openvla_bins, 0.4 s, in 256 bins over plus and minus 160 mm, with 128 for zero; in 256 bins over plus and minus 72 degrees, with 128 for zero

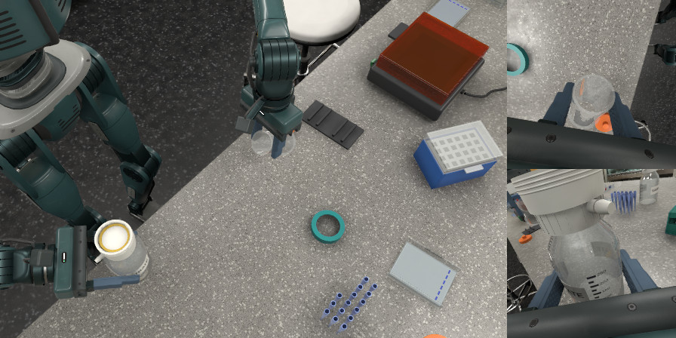R -214 155 768, 95 -2 31, 17 86 -48, 68. L 25 -51 852, -5 56 82, -68 -63 39, 46. Base. Camera 1743, 2 -50 -87

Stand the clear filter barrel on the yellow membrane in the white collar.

158 87 152 128 121 115 136 106 96 102 105 104 115 93 128 128 128
